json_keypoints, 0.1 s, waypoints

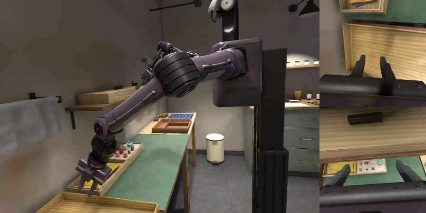R 577 -160 459, 68 1 -73, 0 -100 0, 110. L 602 415 125, 49 0 -87, -87 0 -49, 34. Base. Camera 147 925 519, 27 -95 -17, -96 -26 -7
{"right": {"points": [494.4, -160.3, 546.2, 576.4, -94.9, 459.0, 576.8, -224.4, 458.5]}, "left": {"points": [543.1, 414.5, 230.0, 578.4, 414.8, 112.1, 625.8, 414.8, 138.9]}, "base": [0.0, 0.0, 0.000]}

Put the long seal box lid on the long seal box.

{"right": {"points": [520.2, -154.3, 588.0, 599.5, -89.4, 498.0, 599.8, -219.0, 498.1]}, "left": {"points": [543.0, 414.0, 229.9, 578.3, 414.4, 112.0, 625.7, 414.3, 138.7]}}
